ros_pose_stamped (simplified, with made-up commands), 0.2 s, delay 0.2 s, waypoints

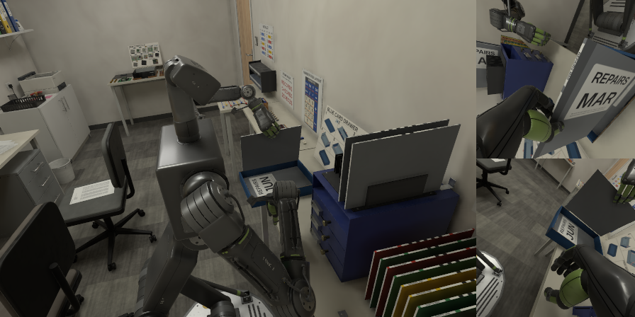R 261 37 113, 0 1 -100, 4 100 1, 32, tips 15 23 124, 21 70 126, 4 71 125, -13 71 122, -27 73 109. L 375 417 258, 53 18 -83, 8 96 26, 0, tips 16 -38 124, 21 -54 126, 4 -52 125, -12 -50 121, -28 -50 109. Base. Camera 59 -716 834, 11 86 -50, 98 -18 -10
right_pose: {position: {x: 0.2608, y: 0.0375, z: 0.1128}, orientation: {x: -0.019, y: -1.000, z: -0.004, w: 0.001}}
right_gripper: {position: 0.0323}
right_thumb: {thumb_x: 0.0150, thumb_y: 0.0232, thumb_z: 0.1244}
right_index: {index_x: 0.0207, index_y: 0.0704, index_z: 0.1255}
right_middle: {middle_x: 0.0040, middle_y: 0.0707, middle_z: 0.1251}
right_ring: {ring_x: -0.0126, ring_y: 0.0713, ring_z: 0.1216}
right_little: {little_x: -0.0274, little_y: 0.0732, little_z: 0.1091}
left_pose: {position: {x: 0.3753, y: 0.4167, z: 0.2581}, orientation: {x: 0.071, y: 0.954, z: 0.115, w: 0.267}}
left_gripper: {position: 0.0000}
left_thumb: {thumb_x: 0.0155, thumb_y: -0.0379, thumb_z: 0.1242}
left_index: {index_x: 0.0210, index_y: -0.0537, index_z: 0.1255}
left_middle: {middle_x: 0.0044, middle_y: -0.0521, middle_z: 0.1248}
left_ring: {ring_x: -0.0123, ring_y: -0.0498, ring_z: 0.1213}
left_little: {little_x: -0.0278, little_y: -0.0503, little_z: 0.1092}
base: {forward: 0.0000, left: 0.0000, turn_left: 0.000}

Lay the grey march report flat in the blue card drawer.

right_pose: {position: {x: 0.2609, y: 0.0368, z: 0.1133}, orientation: {x: -0.019, y: -1.000, z: -0.007, w: 0.001}}
right_gripper: {position: 0.0314}
right_ring: {ring_x: -0.0126, ring_y: 0.0710, ring_z: 0.1216}
right_little: {little_x: -0.0273, little_y: 0.0731, little_z: 0.1090}
left_pose: {position: {x: 0.3753, y: 0.4167, z: 0.2281}, orientation: {x: 0.073, y: 0.954, z: 0.116, w: 0.265}}
left_thumb: {thumb_x: 0.0137, thumb_y: -0.0531, thumb_z: 0.1185}
left_index: {index_x: 0.0204, index_y: -0.0443, index_z: 0.1214}
left_middle: {middle_x: 0.0047, middle_y: -0.0487, middle_z: 0.1227}
left_ring: {ring_x: -0.0117, ring_y: -0.0486, ring_z: 0.1205}
base: {forward: 0.0003, left: -0.0008, turn_left: 0.000}
